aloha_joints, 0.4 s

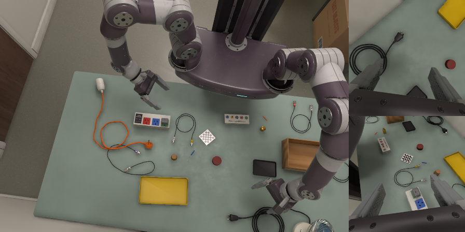R joints 63 14 43 119 39 51 -9, 213 -246 239, 18 71 -68, 98 -10 16, 94. L joints 18 32 36 83 49 30 74, 507 244 186, 26 -32 -91, -72 -70 4, 94. Torso joints 781. Base. Camera 579 -98 1175, -30 -8 -95, -25 97 0
[0.313, 0.556, 0.622, 1.441, 0.858, 0.527, 1.285, 1.00, 1.095, 0.241, 0.744, 2.085, 0.683, 0.884, -0.159, 1.00, 0.781, 0.000, 0.000, 0.000]

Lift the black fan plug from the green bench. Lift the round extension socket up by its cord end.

[0.302, 0.633, 0.622, 1.343, 0.880, 0.555, 1.186, 1.00, 1.084, 0.333, 0.718, 1.971, 0.431, 0.849, -0.224, 1.00, 0.781, 0.000, 0.000, 0.000]
